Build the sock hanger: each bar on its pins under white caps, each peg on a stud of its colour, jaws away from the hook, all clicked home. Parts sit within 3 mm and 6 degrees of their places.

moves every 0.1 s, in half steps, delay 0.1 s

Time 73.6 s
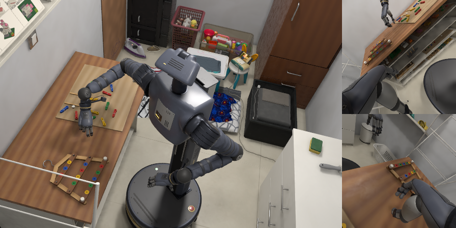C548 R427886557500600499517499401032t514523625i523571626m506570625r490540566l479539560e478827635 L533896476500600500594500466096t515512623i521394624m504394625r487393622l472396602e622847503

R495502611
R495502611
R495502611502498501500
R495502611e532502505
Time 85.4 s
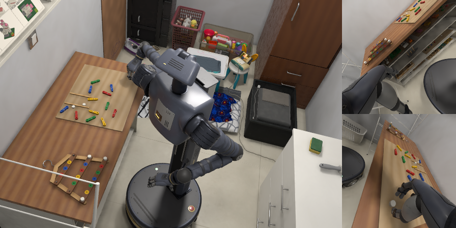C548 R482893678500600500437500422032t515524625i523570625m507571625r490540566l479539560e527828632 L533896476500600500594500466096t515512623i521394624m504394625r487393622l472396602e622847503

R501508498t500505500i500496500m500496500
R501516498500502500500m500495500
R500522500t500505500i500495500
R500526500t500505500i500495500m500495500
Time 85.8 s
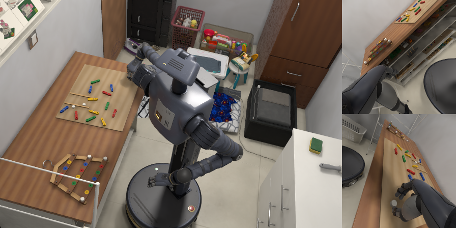C548 R482896678500600500436500423023t515528625i523566625m507566625r490540566l479539560e526829632 L533896476500600500594500466096t515512623i521394624m504394625r487393622l472396602e622847503

R498522499501500498500t500504500i500495500m500495500
R500514500t500504500i500495500m500495500
R500506500t500505500i500495500m500495500
Rt500501500i500499500m500499500
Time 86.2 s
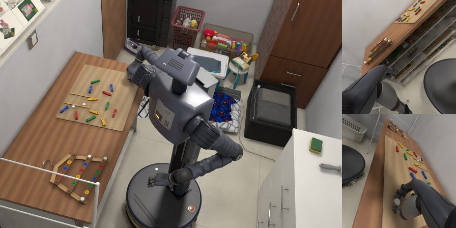C548 R482899678501600500436500423015t515532625i524561626m507561625r490540566l479539560e524830632 L533896476500600500594500466096t515512623i521394624m504394625r487393622l472396602e622847503

Rt501507498i500498499m500498499r500501499l500500499
Rt501512496i499495498m499496498r500500497l500500497
Rt501515495i499493498m499494497l501500497
R501502498r500500497
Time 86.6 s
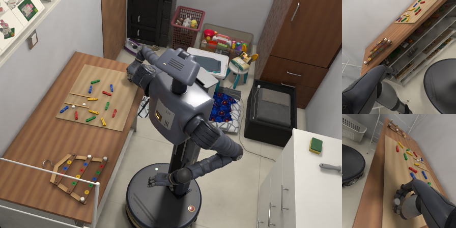C548 R482900678501600500436500423012t515534624i524561625m506561625r490540563l479539557e524830632 L533896476500600500594500466096t515512623i521394624m504394625r487393622l472396602e622847503

R501490498i499492498m500493498r500500497l501501497
R499474496m500493498
R495450483r500500497l500500498
R490436467i498492497m500493497r500500497l500500498
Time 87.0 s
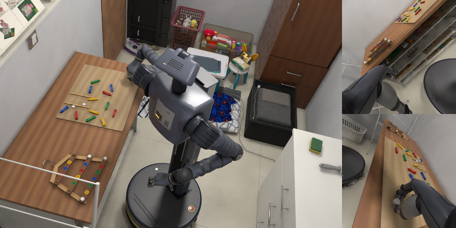C548 R481894676501600500436500423012t515534624i524561626m506560625r490540561l479540555e528829631 L533896476500600500594500466096t515512623i521394624m504394625r487393622l472396602e622847503

R482452437
R474476410497500501500r500501497l500501498
R467490400
R465498399
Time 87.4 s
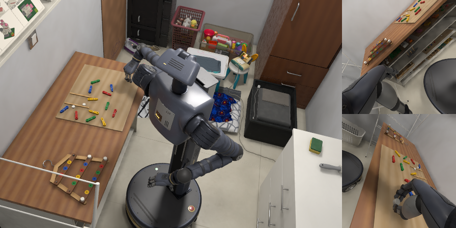C548 R476887659500600500436500423012t515533624i524560625m506560625r490541557l479540552e539833622 L533896476500600500594500466096t515512623i521394624m504394625r487393622l472396602e622847503

R466502397t502514496r500501499l500501499
R466500397
R468500398
R468500398r499501499l500501499
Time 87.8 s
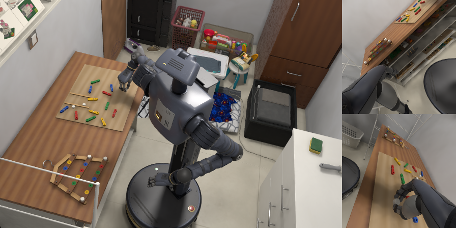C548 R469887636500600500436500423012t515533624i524560625m506560625r490541557l478541551e544838612 L533896476500600500594500466096t515512623i521394624m504394625r487393622l472396602e622847503

R467500400
R465500399e514500484
R465500399e520476509
R470500398e512478513
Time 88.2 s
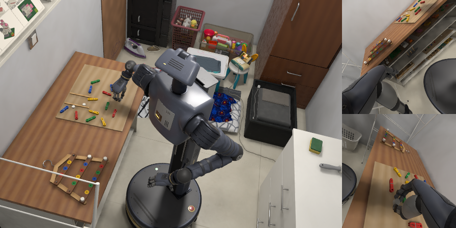C548 R462887614500600500436500423012t515533624i524560625m506560625r490542556l478542551e548838609 L533896476500600500594500466096t515512623i521394624m504394625r487393622l472396602e622847503

R470500398e500494506
R467500400e489512496
R467500400e477528486
R468500398e469538479
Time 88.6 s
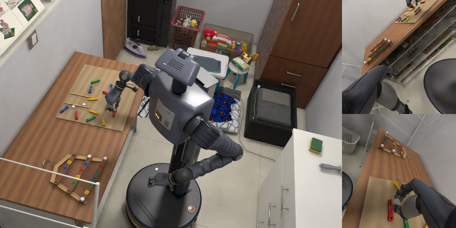C548 R455887591500600500436500423012t515533624i524560625m506560625r490542556l478542551e546841608 L533896476500600500594500466096t515512623i521394624m504394625r487393622l472396602e622847503

R468500398e467544474
R467500400e458536487
R465500399498498499500e447522518
R465500399e435516535
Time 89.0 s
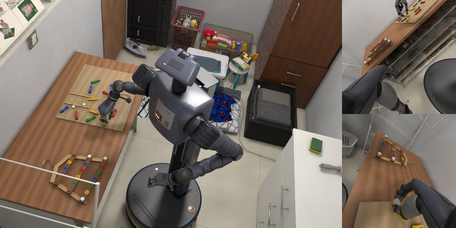C548 R448887568500600500437500423012t515533624i524560625m506560625r490542556l478542551e537848607 L533896476500600500594500466096t515512623i521394624m504394625r487393622l472396602e622847503

R468500398e424518535
R470500398e420530510
R468500398e422546475
R468500398e416544467
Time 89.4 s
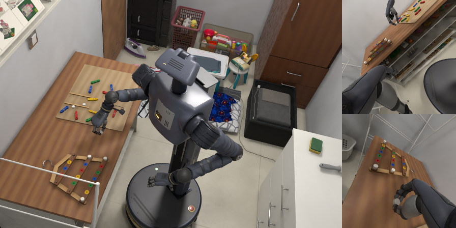C548 R441887546500600500437500423012t515533624i524560625m506560625r490542556l478542551e519855608 L533896476500600500594500466096t515512623i521394624m504394625r487393622l472396602e622847503

R468500398e418542455
R467500400e428542433
R467500400e435540418
R468498398e428528428
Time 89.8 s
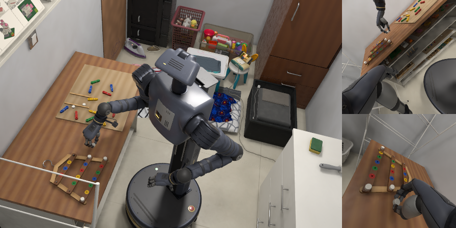C548 R434887523500600500437500423012t515533624i524560625m506560625r490542556l478542551e503864594 L533896476500600500594500466096t515512623i521394624m504394625r487393622l472396602e622847503

R468498398e422518439
R467500400500500500500e431512430
R467500400e434506428
R467500400e430498433
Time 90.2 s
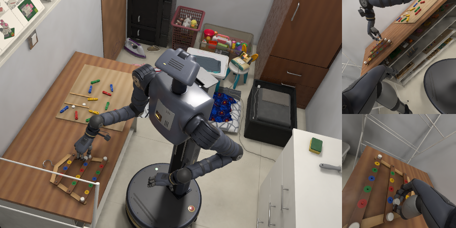C548 R427887501500600500437500423012t515533624i524560625m506560625r490542556l478542551e487867578 L533896476500600500594500466096t515512623i521394624m504394625r487393622l472396602e622847503

R467500400e429492437
R468500398e429486437
R468500398e426478438
R467500400e427472441
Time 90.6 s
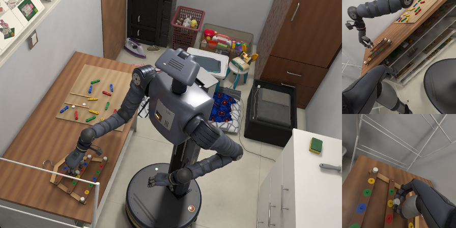C548 R420887478500600501437500423012t515533624i524560625m506560625r490542556l478542551e471864564 L533896476500600500594500466096t515512623i521394624m504394625r487393622l472396602e622847503

R470508409e439470445
R476516424e447468456
R487522453e470480477
R493524483
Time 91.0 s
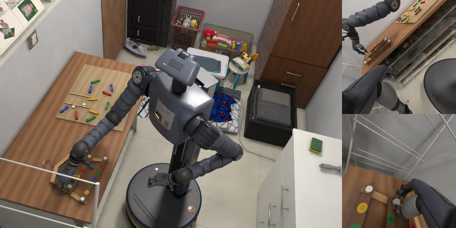C548 R415890462500600501437500423012t515533624i524560625m506560625r490542556l478542551e459858554 L533896476500600500594500466096t515512623i521394624m504394625r487393622l472396602e622847503

R501518498
hold
hold
hold
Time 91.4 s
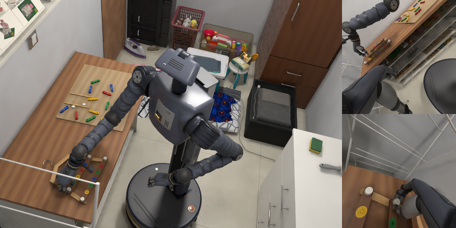C548 R415892461500600500437500423012t515533624i524560625m506560625r490542556l478542551e460858554 L533896476500600500594500466096t515512623i521394624m504394625r487393622l472396602e622847503

R500502500498498499500
R499502502
R499506502
R500510500
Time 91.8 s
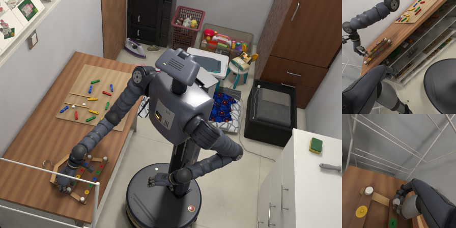C548 R415893461500600499437499422012t515533624i524560625m506560625r490542556l478542551e460858554 L533896476500600500594500466096t515512623i521394624m504394625r487393622l472396602e622847503

R500514500
R500512500
R500506500
hold
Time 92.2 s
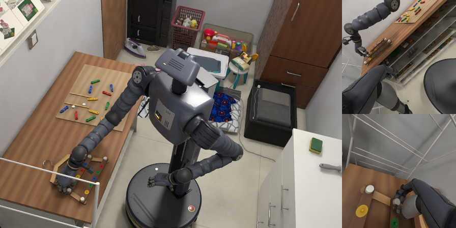C548 R415895461500600499438499422012t515533624i524560625m506560625r490542556l478542551e460859554 L533896476500600500594500466096t515512623i521394624m504394625r487393622l472396602e622847503

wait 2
Rt500511497i499494498m500495498r500501500
R500500500t500504499i500498499m500498499
Rt500499500i500501500m500501500r500499500
R500496500t500498500i500502500m500502500r500499500
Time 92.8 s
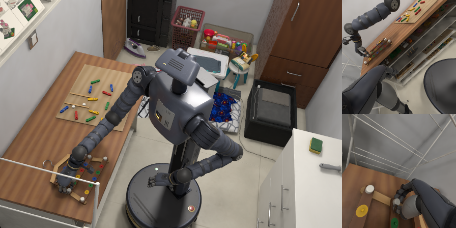C548 R415895461500600499437499422014t515532625i524561625m506561625r490542556l478542551e460859554 L533896476500600500594500466096t515512623i521394624m504394625r487393622l472396602e622847503

R500486500t500497500i500503500m500503500
R498474506500498500500t500496500i500504500m500504500
R494464530500488500500t500493500i500508500m500508500r500499502l500498504
R492462561500478500500i500506500r500499506l500499503
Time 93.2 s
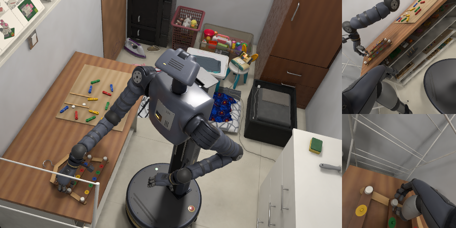C548 R414890464500600499440500420024t515527625i524566625m506566625r490541556l478541551e458858557 L533896476500600500594500466096t515512623i521394624m504394625r487393622l472396602e622847503

R487476586500470500500r500499505l501498506
R486492601500466500500l501500503
R484498607500462500500r500501504l500500503
R484498607500462500500l500500502
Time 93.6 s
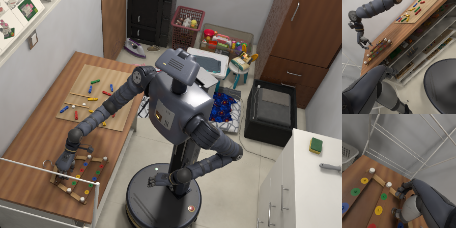C548 R411887485500600500463499407031t515524625i524570625m506570625r490540562l478540556e453854578 L533896476500600500594500466096t515512623i521394624m504394625r487393622l472396602e622847503

R484500607500462500500
R484500607501462498500r500500502
R484500607501464498500l501500501
R485500605500464500500r500499501
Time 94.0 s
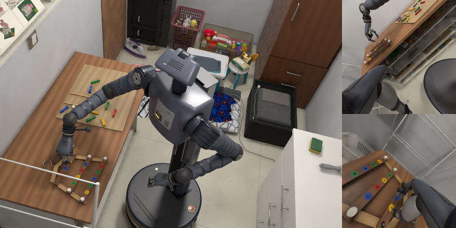C548 R407887509500600500490500400031t515523625i524570625m506570625r490541565l478540558e450844599 L533896476500600500594500466096t515512623i521394624m504394625r487393622l472396602e622847503

R487500605500462500500r500499501e504460563
R485500605500462500500l500499501
R485500605500462500500
R484500607500462500500
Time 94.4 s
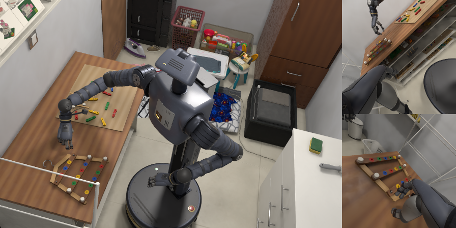C548 R404887532500600499519499402032t515523625i524570625m506570625r490540566l479539559e451835612 L533896476500600500594500466096t515512623i521394624m504394625r487393622l472396602e622847503

R484500607503462499500
R485500605502462501500
R485502605500462500500
R487502605502462501500
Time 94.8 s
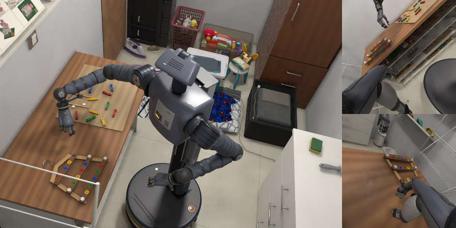C548 R400887555500600499546499411032t515523625i524570625m506570625r490540566l479539560e450828618 L533896476500600500594500466096t515512623i521394624m504394625r487393622l472396602e622847503

R487500605502462501500
R485500605502462501500
R484502607502462501500
R486502607502462501500
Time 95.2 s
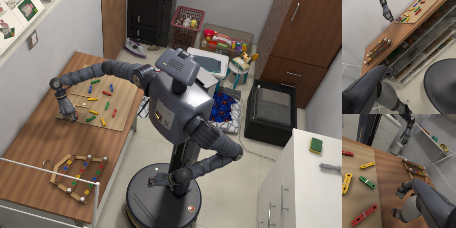C548 R396887579500600499569499428032t515523625i524570625m506570625r490540566l479539560e448822620 L533896476500600500594500466096t515512623i521394624m504394625r487393622l472396602e622847503

R486502607503462499500
R485504605504462501500
R486514595504464501500
R489526579502470501500
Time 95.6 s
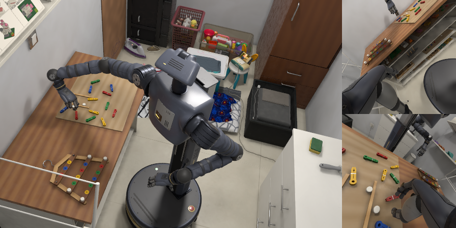C548 R393888601500600499586499450032t515523625i524570625m506570625r490540566l479539560e443819617 L533896476500600500594500466096t515512623i521394624m504394625r487393622l472396602e622847503

R494530547503482499500
R497530516
R499520502
hold
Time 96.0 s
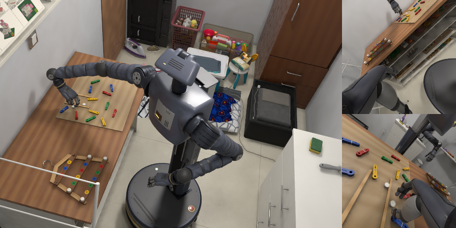C548 R392893607501600499590499457032t515523625i524570625m506570625r490540566l479539560e440821612 L533896476500600500594500466096t515512623i521394624m504394625r487393622l472396602e622847503

hold
hold
R500506500502508501500t500506500i500495500m500495500
R499514497502516501500
R501522498502514501500t500506500i500495500m500495500
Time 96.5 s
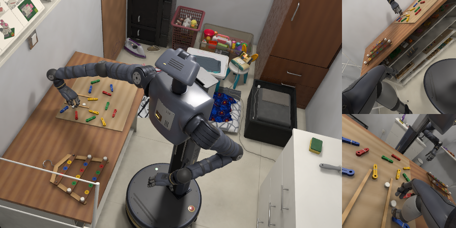C548 R392894608500600500588500453027t515526625i524568625m506568625r490540566l479539560e441822612 L533896476500600500594500466096t515512623i521394624m504394625r487393622l472396602e622847503

R501524498500510500500t500505500i500495500m500495500
R500522500t500505500i500495500m500495500
R498514499t500505500i500495500m500495500
R500506500t500501500i500495500m500499500
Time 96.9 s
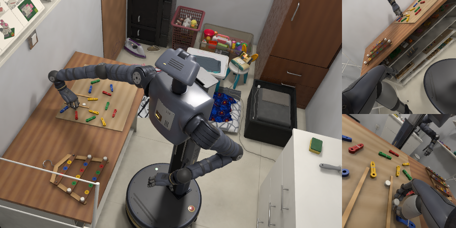C548 R392899607500600500585500447015t515532625i524562625m506562625r490540566l479539560e440824610 L533896476500600500594500466096t515512623i521394624m504394625r487393622l472396602e622847503

Rt501505498i499498499m500498499r500500499
Rt501511496i499497498m500496498r500500497l501501498
Rt502516495i498495498m500494497
Ri499494498r500500497l501500497
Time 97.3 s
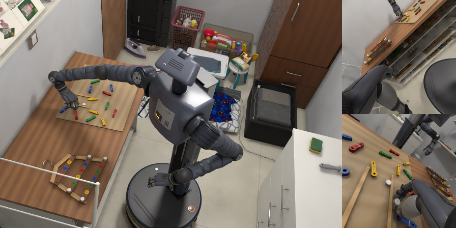C548 R392899607500600500585500447013t515533624i524561625m506561625r490540565l479539559e440824609 L533896476500600500594500466096t515512623i521394624m504394625r487393622l472396602e622847503

R501498498t501514496i499493498r500500497l500500498
R501488498t501513496r500500497l500500498
R501472498m499493497r500500497l500500498
R500452483500504500500
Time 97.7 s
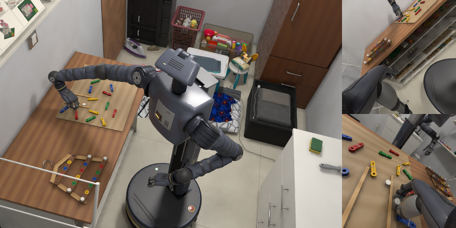C548 R392898607500600500585500448012t515534624i524561625m506561625r490540561l479540556e441823612 L533896476500600500594500466096t515512623i521394624m504394625r487393622l472396602e622847503

R501438462499508502500r500501497l501501498
R503452431500514500500
R502476403500518500500r500501498l500501498e508502507
R501494392498520499500e504514495
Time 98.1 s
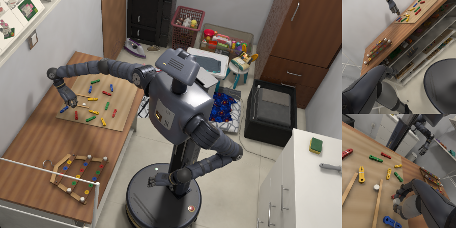C548 R392887596500600501581501441012t515534624i524561625m506561625r490541558l479541553e444820617 L533896476500600500594500466096t515512623i521394624m504394625r487393622l472396602e622847503

R502498391498522499500r500501498l500500498
R502500391498522499500
R501500392498520499500
R502500391498520499500r499501499l500501499
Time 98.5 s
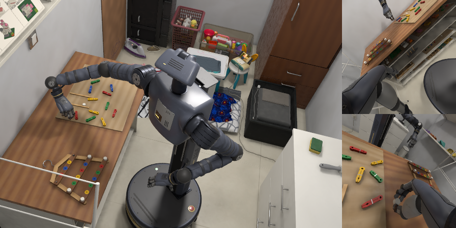C548 R393887572500600501570501429012t515534624i524561625m506561625r490541556l479541551e444826613 L533896476500600500594500466096t515512623i521394624m504394625r487393622l472396602e622847503

R502500391498522499500
R501500392498522499500
R501500392499520502500
R501500392499520502500
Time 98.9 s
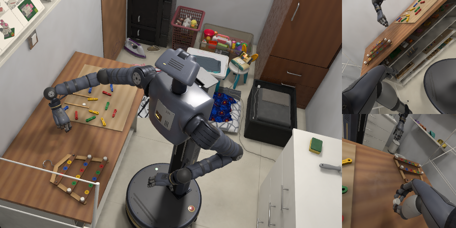C548 R394887548501600500558500419012t515534624i524561625m506561625r490542556l478542551e442833604 L533896476500600500594500466096t515512623i521394624m504394625r487393622l472396602e622847503

R501500392500520500500
R501500392498520499500
R501500392498522499500
R503500393500522500500
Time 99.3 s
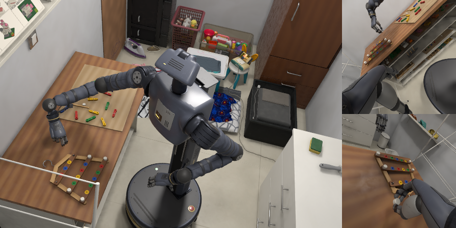C548 R394887521501600500543500410012t515534624i524561625m506561625r490542556l478542551e440839591 L533896476500600500594500466096t515512623i521394624m504394625r487393622l472396602e622847503

R503500393499520502500
R502500391499520502500
R501500392498520499500
R501500392498520499500
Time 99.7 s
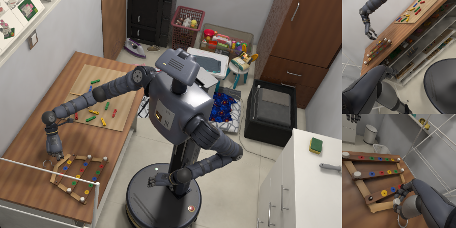C548 R395887500500600500530500405012t515534624i524561625m506561625r490542556l478542551e439842576 L533896476500600500594500466096t515512623i521394624m504394625r487393622l472396602e622847503

R503502395499520502500
R503508401499520502500
R502516416500516500500
R501522449500510500500
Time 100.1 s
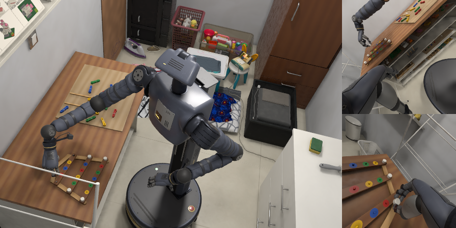C548 R396888477500600500516500401012t515534624i524561625m506561625r490542556l478542551e439843559 L533896476500600500594500466096t515512623i521394624m504394625r487393622l472396602e622847503

R500524481
R501516498
hold
hold
